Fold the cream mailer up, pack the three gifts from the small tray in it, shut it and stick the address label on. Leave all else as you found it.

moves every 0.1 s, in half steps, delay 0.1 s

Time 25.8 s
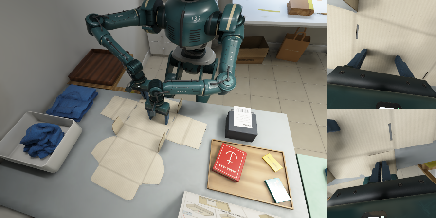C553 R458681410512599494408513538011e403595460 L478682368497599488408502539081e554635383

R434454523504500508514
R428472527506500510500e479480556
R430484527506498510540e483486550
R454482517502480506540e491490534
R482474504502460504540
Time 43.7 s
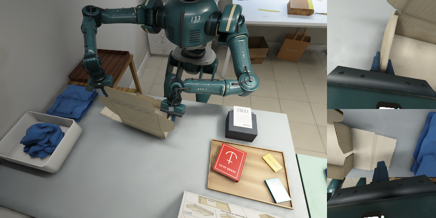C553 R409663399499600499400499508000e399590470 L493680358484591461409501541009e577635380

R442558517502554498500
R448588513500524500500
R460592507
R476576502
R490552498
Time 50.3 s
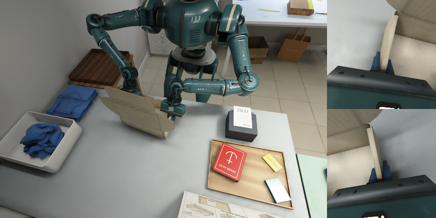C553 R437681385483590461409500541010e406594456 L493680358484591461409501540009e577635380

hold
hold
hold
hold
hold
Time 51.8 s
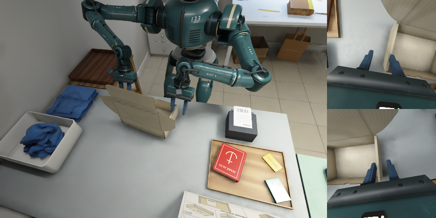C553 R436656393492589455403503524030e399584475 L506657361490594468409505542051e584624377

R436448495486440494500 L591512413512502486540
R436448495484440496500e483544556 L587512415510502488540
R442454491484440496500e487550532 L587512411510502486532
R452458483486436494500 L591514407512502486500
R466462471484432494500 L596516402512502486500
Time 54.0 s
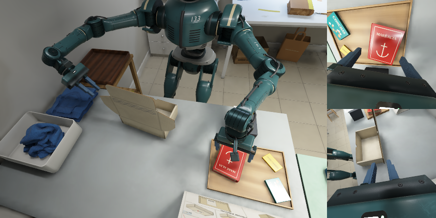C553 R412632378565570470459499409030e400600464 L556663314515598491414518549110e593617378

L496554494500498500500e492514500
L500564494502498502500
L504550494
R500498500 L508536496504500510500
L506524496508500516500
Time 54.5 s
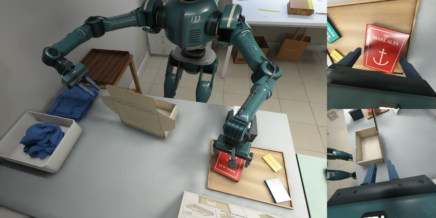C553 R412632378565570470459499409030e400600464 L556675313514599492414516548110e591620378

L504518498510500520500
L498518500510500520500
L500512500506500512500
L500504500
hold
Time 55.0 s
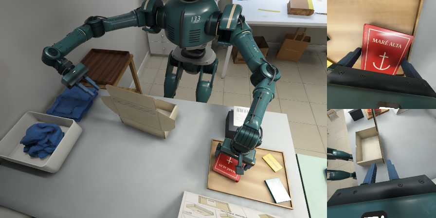C553 R412632378565570470459499409030e400600464 L556679312500600500413500549110e592623379

L500500500500500500485
hold
hold
hold
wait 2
L496466502500504500500
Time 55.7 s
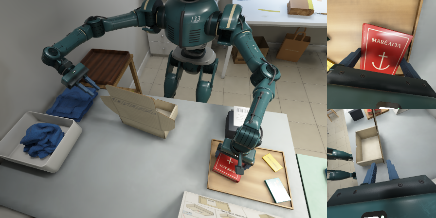C553 R412632378565570470459499409030e400600464 L556679312500600500413500549104e592623379

L490432506500512500500
L472402520500538500500
L453398541500564500500
L435414563500578500500e508470498
L425440583500578500500e506480498
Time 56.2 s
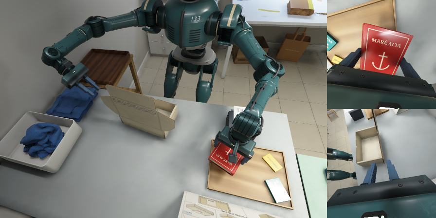C553 R412632378565570470459499409030e400600464 L551662317500600500428500569104e593617378

L420470597500572500500e504496500
Re500494500 L418488605502568500500e498506500
R500500500 L416500607502566500500
L408502601502566500500
L397502592502560500500
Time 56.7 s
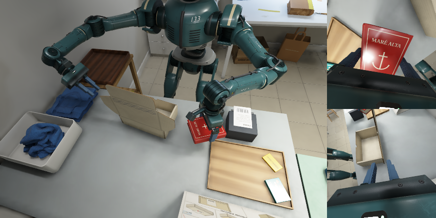C553 R412631378565570470459499409030e401599464 L530653341500600499484501599104e593616378

L391500582502552500500
L385500572500546502500
L379500562500542502500e398492496
L375502554500534502500
L375504548500524502500
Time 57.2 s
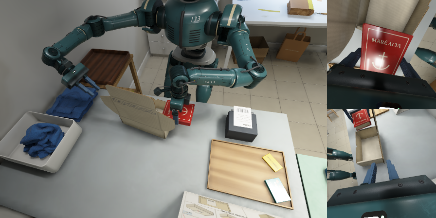C553 R412632378565570470459499409030e400599464 L501654361500600500531500595104e573617376

L379512544
L387522536
L426552521
L468584508
L494598500
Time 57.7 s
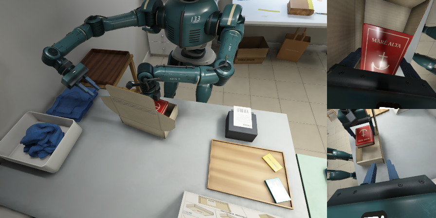C553 R412632378565570470459499409030e400599464 L473659371500600500541500591104e546617381

L500590500
L500568500500500500500e502528506
L502544500500500500510e502512502
L500520500e500508502
L500508500e500502500
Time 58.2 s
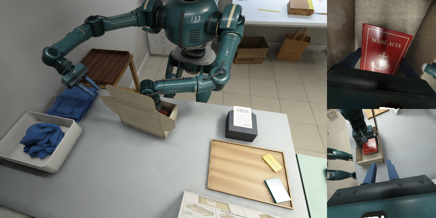C553 R412632378565570470459499409030e400599464 L472679371500600500541500591106e546626383

hold
hold
hold
L502466500
L502430498500500500460
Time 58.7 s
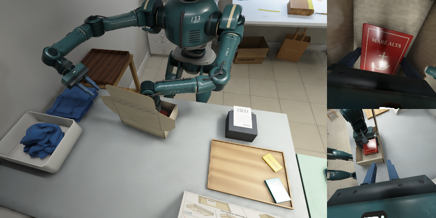C553 R412632378565570470459500409030e400599464 L472680371500600500541500591110e546627383

L506398496500498500460
L520390494500492500460
L558420481496468504500
L598462468492442510500
L623492458492426512500
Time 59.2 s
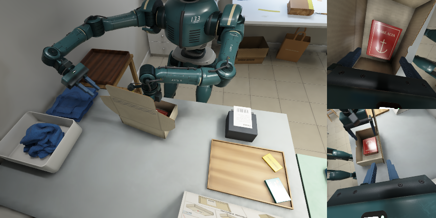C553 R412632378565570470459499409030e400599464 L477658369498600498532502595110e551617379

L627498456492424512460e636510488
L625504450492428510500
L621506440492432510500
L615512428494440510500
L609512418494446508500
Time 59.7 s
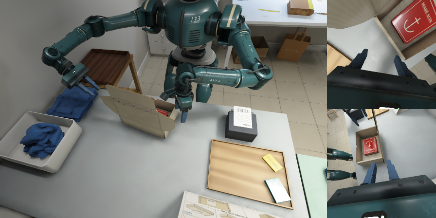C553 R412632378565570470459500409030e400599464 L509657357491599486468511594072e585621377

L603514412494450506500
L601514410494452508500
L601516410494452508500
L601514410494452508500e548496521
L601514408494452508500e538492517
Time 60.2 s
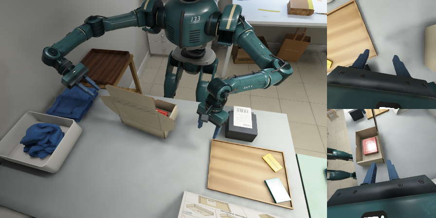C553 R412632378565570470459499409030e400599464 L536660335492597477429511569068e605622383

L601514408492452508500e532492515
L601514410492452508500
L603514410492452506500
L603514410494452508500
L601514408494452508500
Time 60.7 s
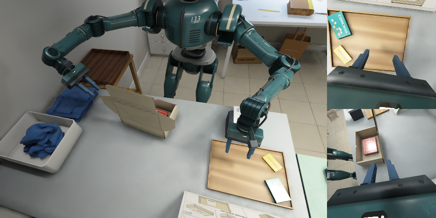C553 R412632378565570470459499409030e400599464 L563664312497595469406508532068e612621386

L601514408492452508500
L597514412492454506500
L581512429494462506500
L557508447494472504500
L530502470496484502500
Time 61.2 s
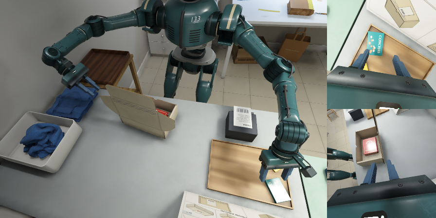C553 R412632378565570470459499409030e400599464 L588668290504593464400501491068e604621382

hold
hold
hold
hold
hold
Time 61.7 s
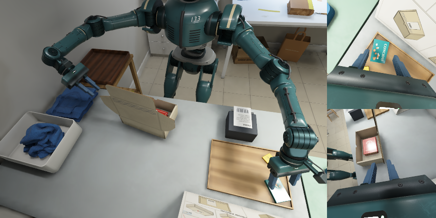C553 R412632378565570470459499409030e400599464 L592668286505593463401500484068e601620381

L502520508502498500500
L504538514506498500500
L504546512506498500500
L500542506
L500540502
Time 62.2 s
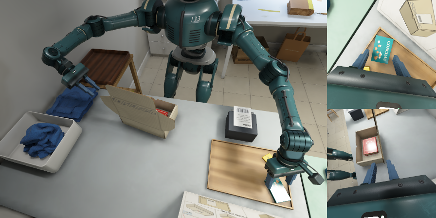C553 R412632378565570470459499409030e400599464 L593675288506594466401500483068e601622381

L500534502
L500520500
hold
hold
L500502500500500500477
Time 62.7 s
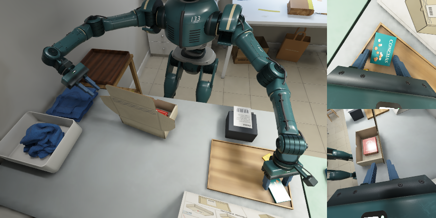C553 R412632378565570470459499409030e400599464 L593680288506594466401500483068e600625382

hold
L500502500
hold
hold
hold
L496468502
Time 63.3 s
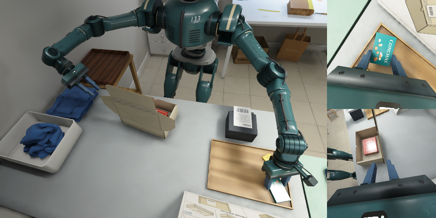C553 R412632378565570470459499409030e400599464 L593680289506594466401501483053e600625382

L490432506500504502500e524470502
L472400520500516502500e540462507
L447396541500528500500e548468515
L423414563500528500500
L411440579502524500500
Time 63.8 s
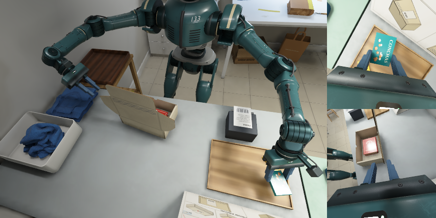C553 R412632378565570470459499409030e400599464 L587663293502594465400500493053e607619384

L401470590502520500500
L397490594502516500500
L395502596502514500500
L395502596502512502500e498506500
L395502596502512502500e486504492
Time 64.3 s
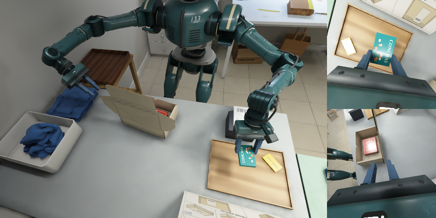C553 R412632378565570470459500409030e400599464 L562655315497594465401501510053e614620387

L395500596502514502500e474508486
L395500596502514500500e464512483
L395502596502514500500e454512479
L393502592502514500500
L389500586502514500500
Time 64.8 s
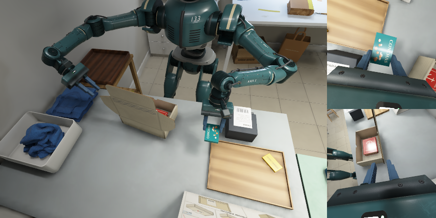C553 R412632378565570470459499409030e400599464 L535655339493594466402500522053e607622384

L385500580500516500500
L381500572500518502500
L377500566500518502500
L375500562502516502500e388502488
L375500562500512500500e382496496
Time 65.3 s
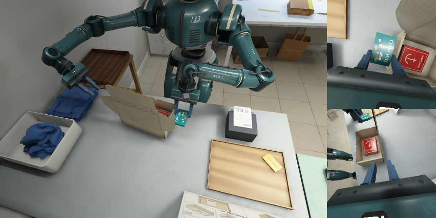C553 R412632378565570470459499409030e400599464 L505656359488594468406500535053e584625378

L381506562500508500500e382498506
L393522558e396504514
L413542547
L450564527
L484580510
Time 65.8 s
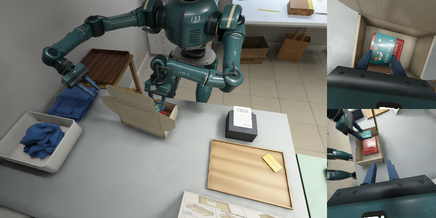C553 R412632378565570470459500409030e400599464 L476660374487594469409501541053e555626380

L500570500
L502548500500500502513
L500524500
hold
hold
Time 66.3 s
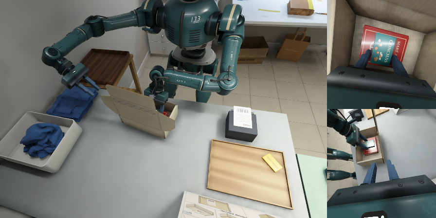C553 R412632378565570470459499409030e400599464 L474675375486594469409500541065e555634382

hold
hold
L506468510
L514434520500500498517
L532414513502504498500
L556418497504508496500e540460479
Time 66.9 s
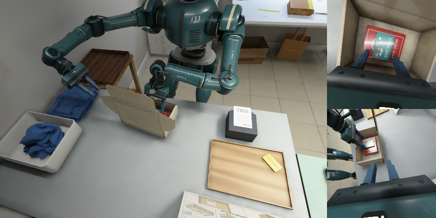C553 R412632378565570470459499409030e400599464 L476666377486594469409500542071e555631381

L583446465506516494500e580466477
L601478438508522492500
L613498424508524492500
L613502426508524492500
L615504428508522492500
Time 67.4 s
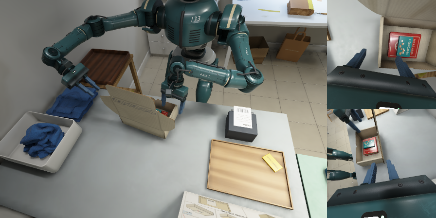C553 R412632378565570470459500409030e400599464 L499657365487596477417502556083e576625377

L615506430508520492500
L619512432506518492500
L619514434506518492500
L619516434506516492500e576484527
L617516434504516494500e570482529
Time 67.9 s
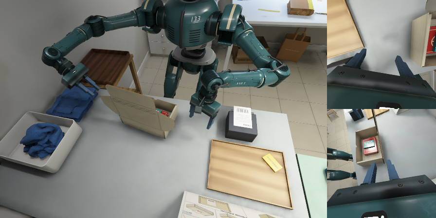C553 R412632378565570470459499409030e400599464 L530659348490599486429503570083e602623382

L619516436504518494500
L619516436506518494500
L619516436506516492500
L619514434504516492500
L619514434504518492500
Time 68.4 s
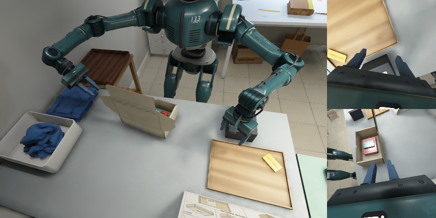C553 R412632378565570470459499409030e400599464 L561663332494600493440502580083e616620388

L619516436504518494500
L619516434506518494500
L615514436504516492500
L593512447504514492500
L569510461502510494500
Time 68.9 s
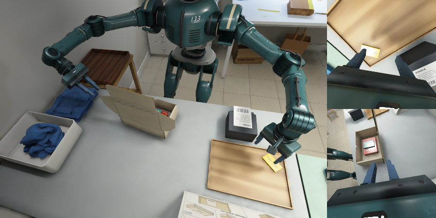C553 R412632378565570470459499409030e400599464 L592667316498600499453500588083e616618388

L538504477500506496500
hold
hold
L498500500
L500504500
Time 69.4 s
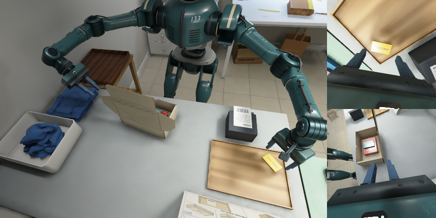C553 R412632378565570470459499409030e400599464 L599668312500600500456500590083e612618386

L500522498500502500500
L498540496e494508498
L498550496
L500546498
L500540500
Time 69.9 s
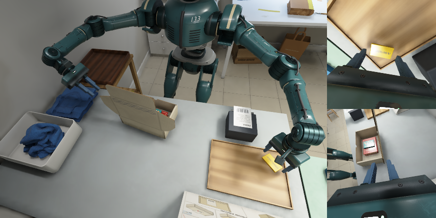C553 R412632378565570470459500409030e400599464 L599676311500600500457500590083e611619385

L500534500
L500520498
L500508500
L500502500
L500502500500502500476
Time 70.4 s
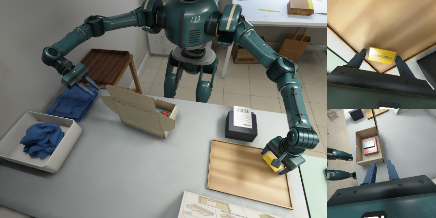C553 R412632378565570470459499409030e400599464 L599681311500600500457500590083e610622385

hold
L500502500500500500500
hold
hold
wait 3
L496468500500498500500
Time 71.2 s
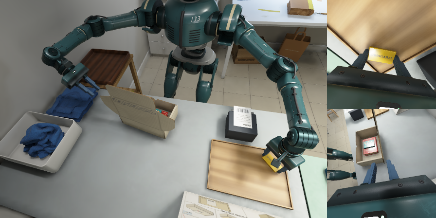C553 R412632378565570470459499409030e400599464 L599681311500600500457500591069e610622385

L488430504500492500500
L466398515500474500500
L440396529502458500500
L411416543502456502500e510476502
L393444556502464502500
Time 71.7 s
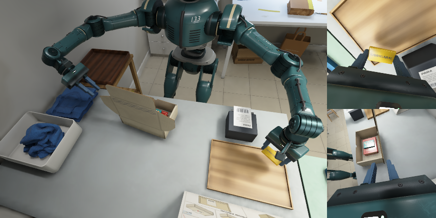C553 R412632378565570470459499409030e400599464 L592664314500600499443501582069e613617386

L381472564502476500500
L375490566502482500500
L373500566502484502500
L375502566502484502500
L373502566502484502500e452510479
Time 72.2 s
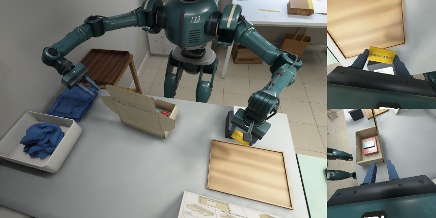C553 R412632378565570470459500409030e401599464 L562656329501600499425501567069e610617385

L373502566502484502500
L375500566502484500500
L375500568502484500500
L375500566502484500500e418494477
L375500566502484502500e416486481
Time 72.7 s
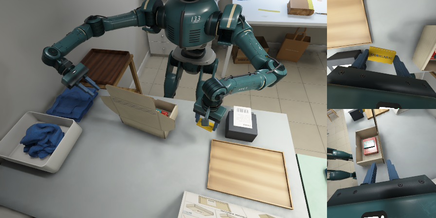C553 R412632378565570470459499409030e400599464 L529656346501600500416501555069e594621379

L377500564502484502500e410492487
L377500564500484500500e398498494
L375502562500488500500
L373502558500490500500
L375508554
